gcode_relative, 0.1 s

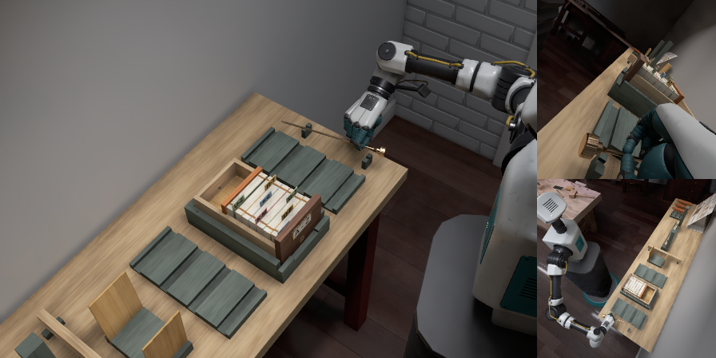R 369 -412 915, 7 33 -94, 30 89 34, 0, tips 16 38 105, 19 51 107, 6 44 65, -9 41 58, -21 39 53. Base. Camera 162 649 2123, 25 -58 -78, -94 -34 -6

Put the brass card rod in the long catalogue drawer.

G91 G1 X-7.9 Y1.8 Z3.7 A3.6 B-1.5 C0.4 S0.0
M100 (thumb) 0.4 -2.9 1.9
M100 (index) 0.0 3.1 2.1
M100 (ring) -0.9 1.7 -0.4
